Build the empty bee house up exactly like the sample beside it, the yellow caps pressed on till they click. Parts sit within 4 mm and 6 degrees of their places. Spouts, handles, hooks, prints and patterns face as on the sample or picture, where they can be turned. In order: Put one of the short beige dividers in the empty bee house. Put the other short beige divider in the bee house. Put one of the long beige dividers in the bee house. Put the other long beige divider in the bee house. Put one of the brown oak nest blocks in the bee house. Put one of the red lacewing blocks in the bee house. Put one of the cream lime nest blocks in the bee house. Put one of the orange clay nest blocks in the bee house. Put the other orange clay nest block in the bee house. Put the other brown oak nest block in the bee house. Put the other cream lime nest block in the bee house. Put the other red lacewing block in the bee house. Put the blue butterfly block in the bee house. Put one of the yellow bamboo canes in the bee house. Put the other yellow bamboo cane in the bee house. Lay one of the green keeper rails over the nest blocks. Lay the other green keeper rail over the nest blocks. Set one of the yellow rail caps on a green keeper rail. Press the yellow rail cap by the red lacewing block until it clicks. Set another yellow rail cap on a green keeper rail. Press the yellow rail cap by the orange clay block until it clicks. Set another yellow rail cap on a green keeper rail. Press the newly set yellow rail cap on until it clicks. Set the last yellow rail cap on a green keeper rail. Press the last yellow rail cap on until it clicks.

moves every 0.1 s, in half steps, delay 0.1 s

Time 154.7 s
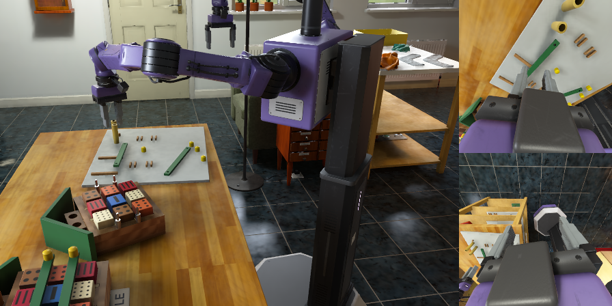C525 R495586690500600500593500536094e579527686 L409625570501600499581500558033e462557510

L476510590501498502500
L481516566
L487516541
L492514521
hold
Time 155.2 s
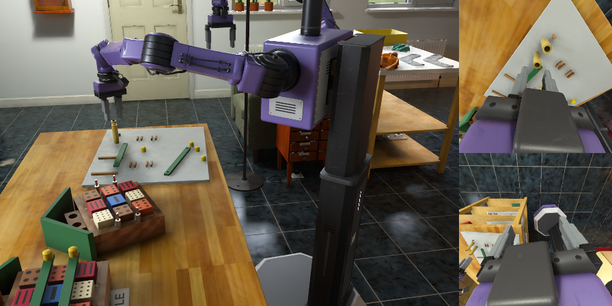C525 R495586690500600500593500536094e579527686 L405628586501600499581500559033e459559525

hold
hold
L500512500
L501524502502500501500
L501540502e494524500
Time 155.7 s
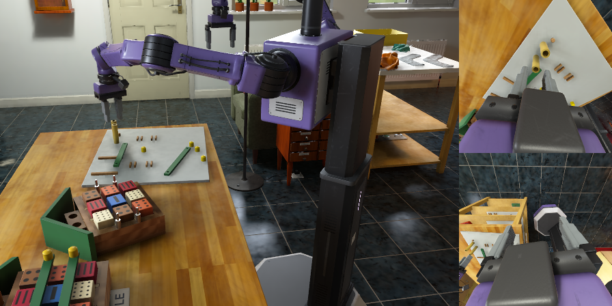C525 R495586690500600500593500536094e579527686 L405630587500600500581500559033e459560525

L501548502
L501546502
L501536502
L500520500
hold
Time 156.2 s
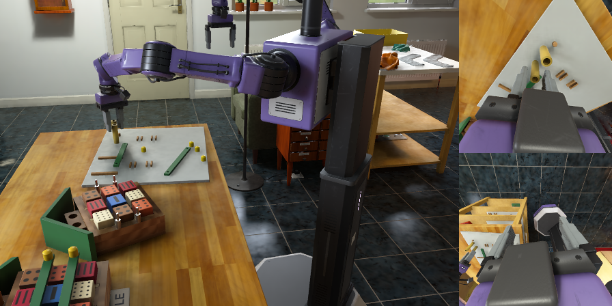C525 R495586690500600500593500536094e579527686 L405638587500600500581500559033e459564526

hold
L500500500500500500479
hold
hold
hold
hold
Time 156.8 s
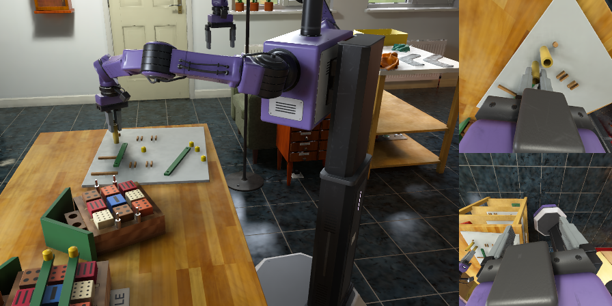C525 R495586690500600500593500536094e579527686 L405639587500600500581500559017e459564526

hold
L500490500
L500474500
L501448496
L501426487
L502408464e509462460
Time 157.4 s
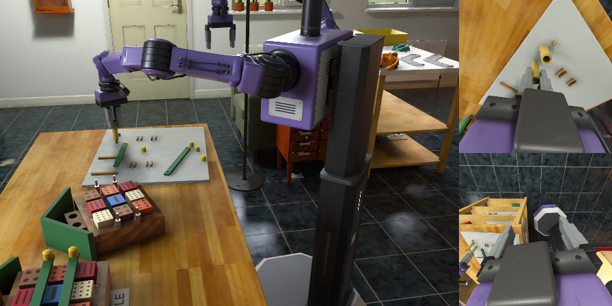C525 R495586690500600500593500536094e579527685 L405632587499600500580500559017e459560524

L505402438500502500500e513462436
L507414409e517468414
L507432388499502498500e524478402
L507456373499502498500e528494394
L507472365e534504393
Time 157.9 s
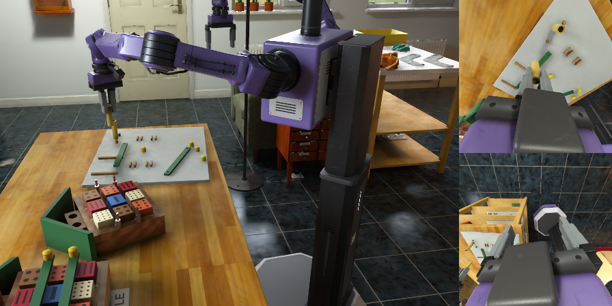C525 R495586690500600500593500536094e579527686 L406615568499600501581500558017e463554507

L508486362499502498500e538516393
L508496360498502499500e540524401
L508500360498504499500
L508502360
L508500360
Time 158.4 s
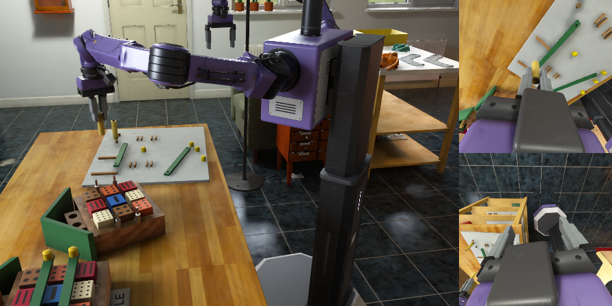C525 R495586690500600500593500536094e579527686 L407613539499600501582500557017e472559485

L510502360499502498500
L510502360500504500500
L510502360
L508502360
L508502360498502499500
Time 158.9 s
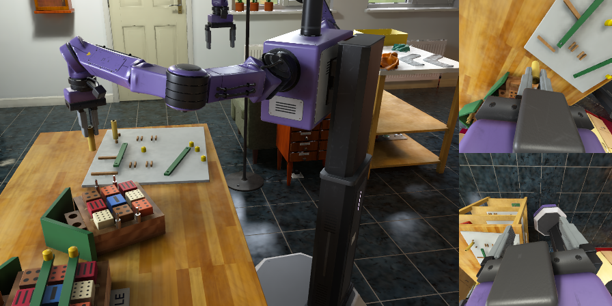C525 R495586690500600500593500536094e579527686 L409613510499600501583500555017e483569471

L508502360498502499500
L508502360
L508502360498502501500
L508502360
L509504366498502499500
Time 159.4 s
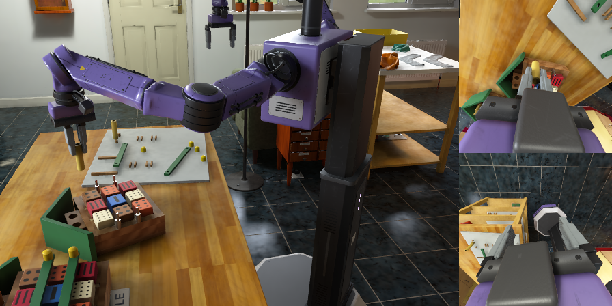C525 R495586690500600500593500536094e579527686 L411613481499600501584500554017e491577465

L509506373498502499500
L508510391
L506514413
L504518441
L502518464
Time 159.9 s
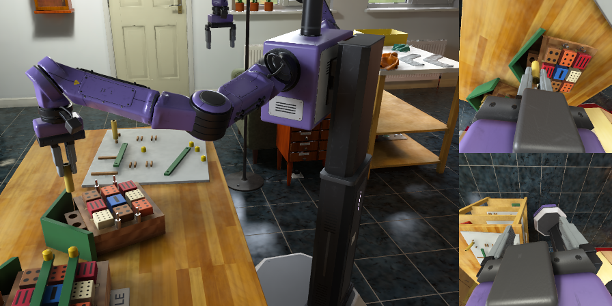C525 R495586690500600500593500536094e579527686 L412615459500600501585500553017e494580463

L499512484
hold
hold
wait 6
L502510499
L502522501
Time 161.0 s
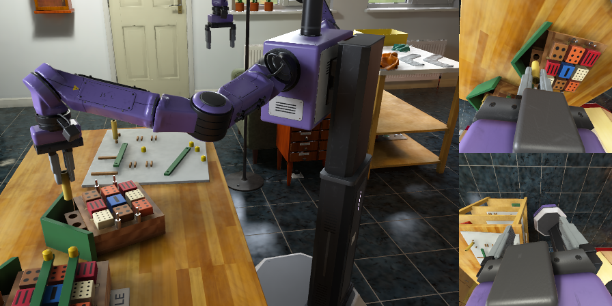C525 R495586690500600500593500536094e579527686 L412617457500600500585500553017e494580463

L504542501502500501500
L502556501
L502560501
L502554499
L502544499
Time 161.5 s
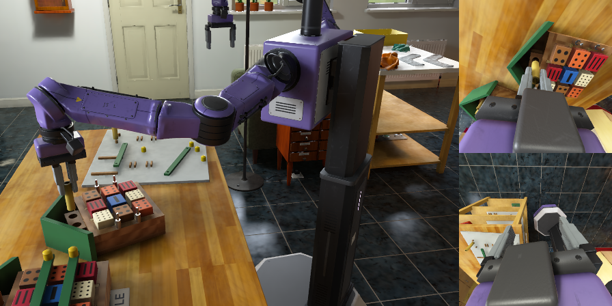C525 R495586690500600500593500536094e579527686 L413627457500600501585500553017e496583463

L502540499
L500538500
L500538500
L500532500
L500526500
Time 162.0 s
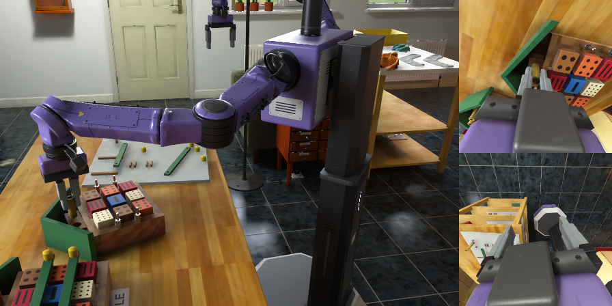C525 R495586690500600500593500536094e579527686 L413635457499600501585500553017e497584462

L500516500
hold
hold
hold
L501500502500502500510
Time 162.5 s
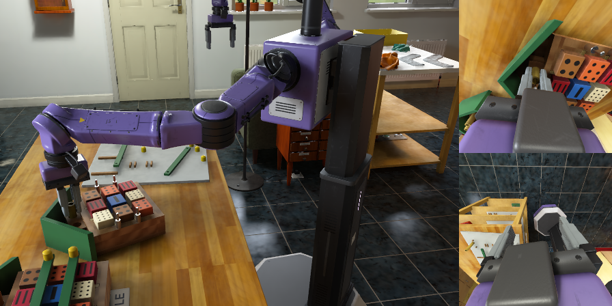C525 R495586690500600500593500536094e579527686 L413638457499600501585500553017e497584462

L501500502500502500509
hold
hold
L500498500
L500488500
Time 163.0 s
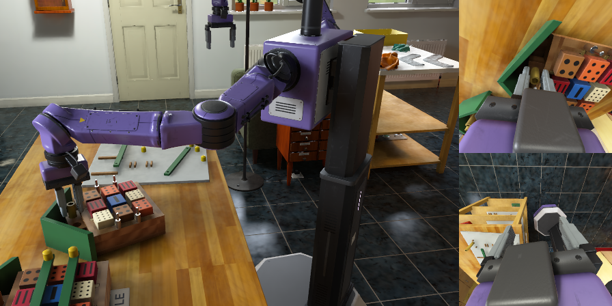C525 R495586690500600500593500536094e579527686 L413638457499600501585500552026e497584462

L500474500
L499452511
L499438527
L497438563500498500500
L495450597500498500508
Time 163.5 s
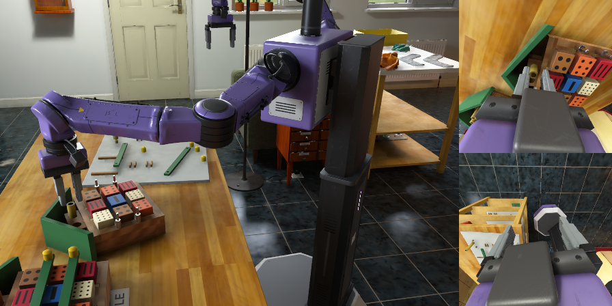C525 R495586690500600500593500536094e579527686 L412629462499600501585500553026e496583462

L490466626
L489480636
L490490640501498498500
L490496640
L491498642502498499500
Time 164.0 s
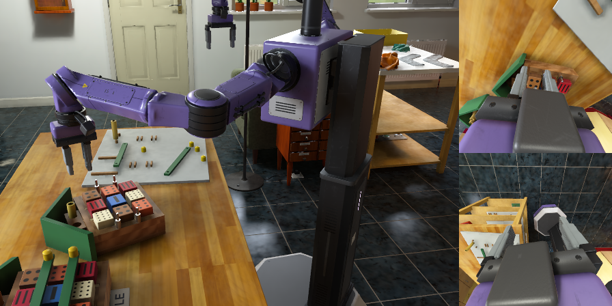C525 R495586690500600500593500536094e579527686 L410624489500600501584500554034e491577465

L491500642500498500500
L491500642
L491500642500496500500
L490500640
L490500640
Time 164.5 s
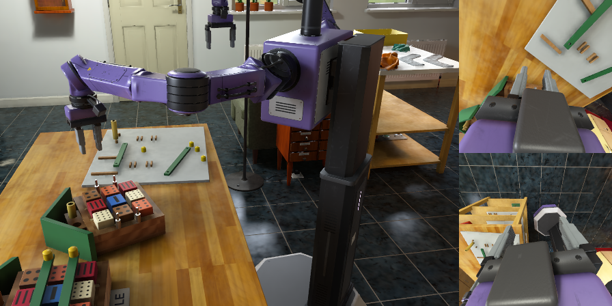C525 R495586690500600500593500536094e579527686 L408624519500600500583500555034e479566475

L490500640502498501500
L489500643502498501500e445462584
L489500643502496499500e447470592
L489500643
L489500643
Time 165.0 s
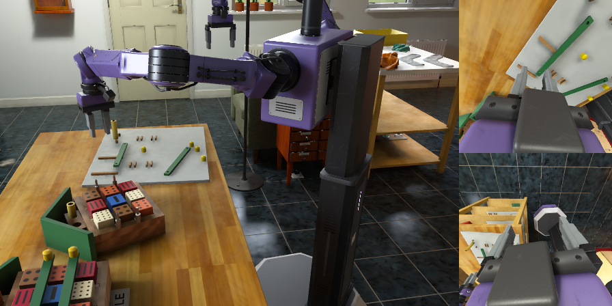C525 R495586690500600500593500536094e579527686 L406624549500600500582500557034e468558493

L489500643501498502500
L489500643501498502500
L488500641e473500622
L489500636e479510623
L489504630502498501500
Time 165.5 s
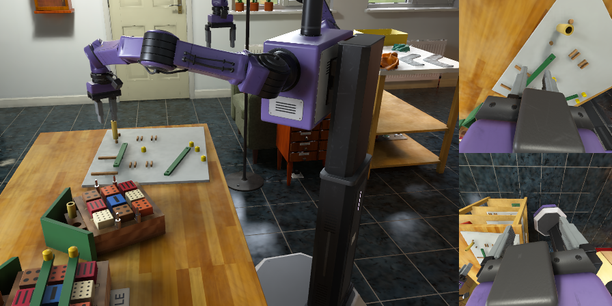C525 R495586690500600500593500536094e579527686 L404624578500600500581500558034e461556519

L490508611
L492514590
L495516562
L496516537501500502500
L496512516
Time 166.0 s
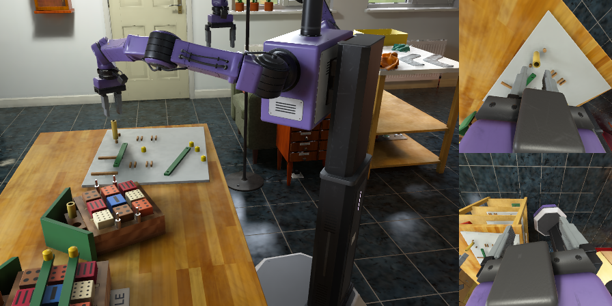C525 R495586690500600500593500536094e579527685 L402627596500600500581500559034e460559537

hold
hold
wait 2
L500506500
L498514499
L497528497
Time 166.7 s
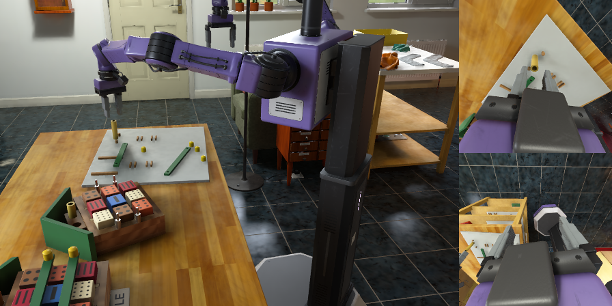C525 R495586690500600500593500536094e579527685 L402628597500600500581500559034e460560537

L495540497
L498544499
L498540499
L500530500
L502522499
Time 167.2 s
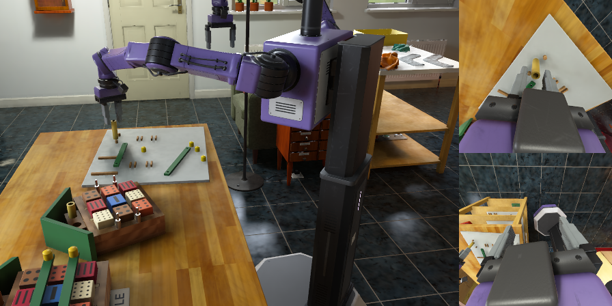C525 R495586690500600500593500536094e579527685 L401636596500600500581500559034e460564539

hold
hold
hold
L500500500500500500479
hold
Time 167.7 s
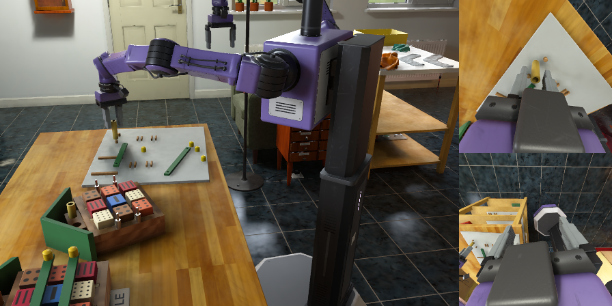C525 R495586690500600500593500536094e579527685 L401638596500600500581500559034e460564539

hold
hold
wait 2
L500488500
L500474500
L500444494e499480488
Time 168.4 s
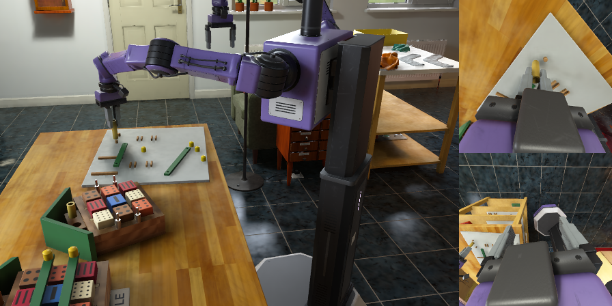C525 R495586690500600500593500536094e579527685 L401637596500600500581500559017e460564538

L502420485
L505404459
L508400433
L511416401
L513436380499502498500e514466382
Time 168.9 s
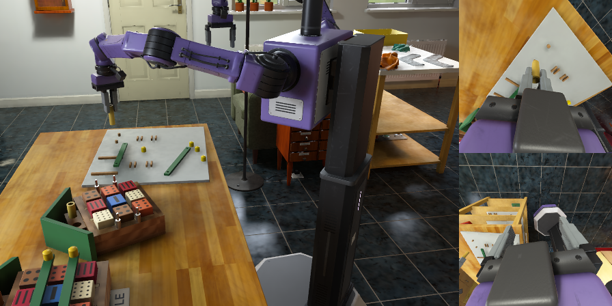C525 R495586690500600500593500536094e579527686 L402618587499600501581501559017e461554527

L515460365e518482374
L516476360e526496372
L515488358499502498500e531506377
L517496358e537518381
L517500356498502499500e541526388
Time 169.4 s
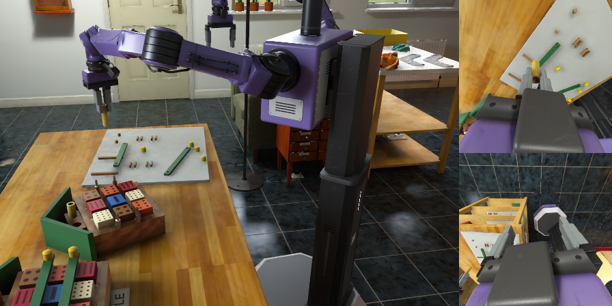C525 R495586690500600500593500536094e579527686 L406612558499600501582500558017e466552499

L517502356498502499500
L517500356
L517502356499502498500
L515502356499504498500
L515502358
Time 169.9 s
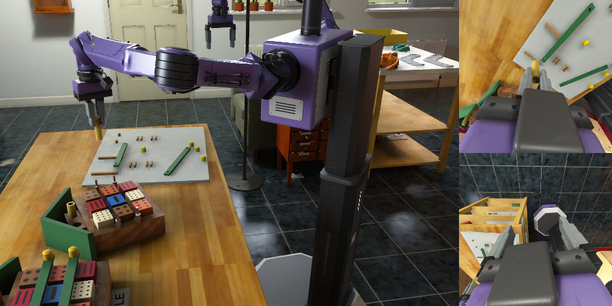C525 R495586690500600500593500536094e579527686 L409612528500600501583500556017e477561478

L517502356
L517502356498502501500
L517502356
L517502356498502499500
L517502356498502499500
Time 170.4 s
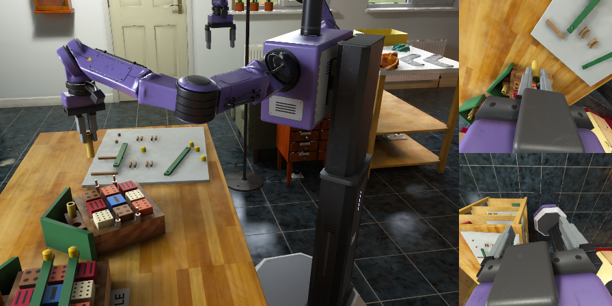C525 R495586690500600500593500536094e579527686 L412612498499600501584500555017e489575466

L515504356498502499500
L515502356
L517502356498502499500
L516504360
L516506366
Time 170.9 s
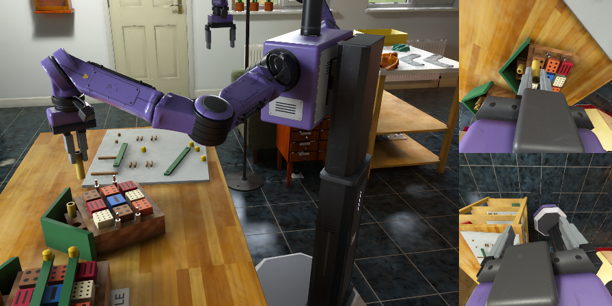C525 R495586690500600500593500536094e579527686 L416613468500600501585500553017e495583463

L514512383
L512514405498502501500
L509518437
L504518463
L501514483
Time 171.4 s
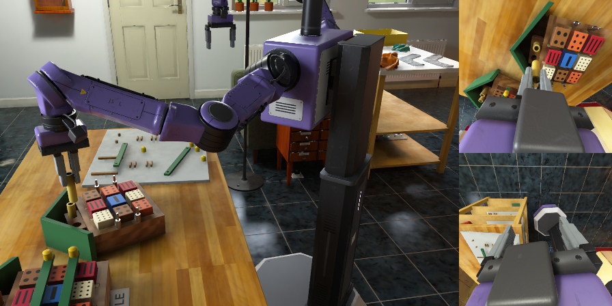C525 R495586690500600500593500536094e579527686 L418616450500600501585500553017e497586463

hold
hold
hold
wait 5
L502510499
L502522499
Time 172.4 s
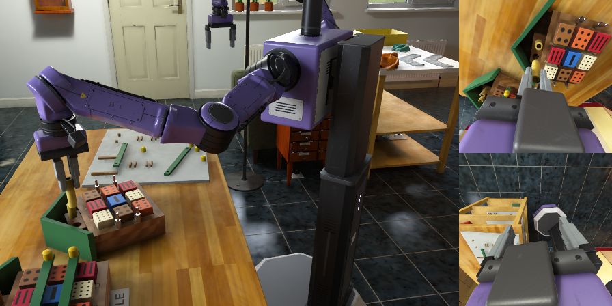C525 R495586690500600500593500536094e579527686 L418617449500600500585500553017e497586463

L501542498
L501556498502500499500
L501560498
L502554499
L500546500
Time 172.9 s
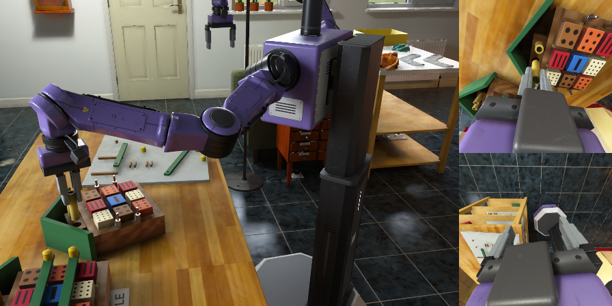C525 R495586690500600500593500536094e579527686 L418627448500600501585499553017e499590463

L501540502
L500538500
L500538500
L500534500
L500526500
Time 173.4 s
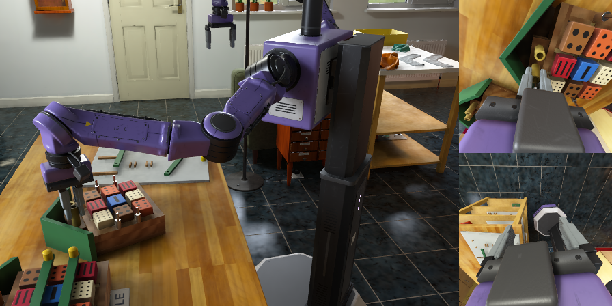C525 R495586690500600500593500536094e579527686 L418636448500600501585499553017e500592463

L500516500
hold
hold
hold
L500500500500500500510
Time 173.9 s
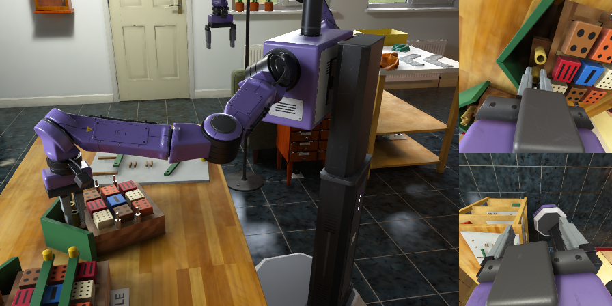C525 R495586690500600500593500536094e579527686 L418638448500600501585500553017e500593463

L500500500500500500509
hold
hold
L501496502
L502488501
L501476502
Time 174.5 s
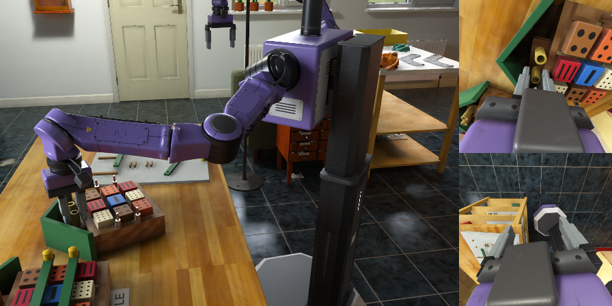C525 R495586690500600500593500536094e579527686 L418638448500600501585500553026e500593463

L500454508
L500436523500500500506
L500436558498504501500
L500446594498508499500
L499462621498514499500
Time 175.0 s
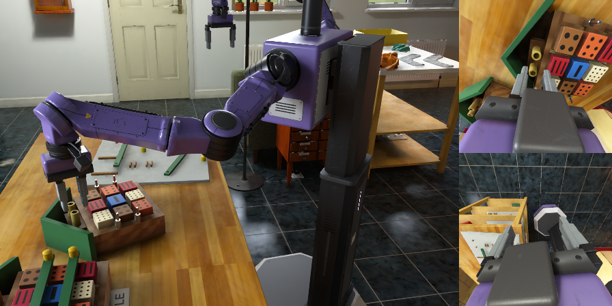C525 R495586690500600500593500536094e579527685 L418628454499600500586500552032e500590462

L500476631499516498500e488488503
L500488637499518498500
L500494637499518498500
L500498637498520499500
L500500639498522499500
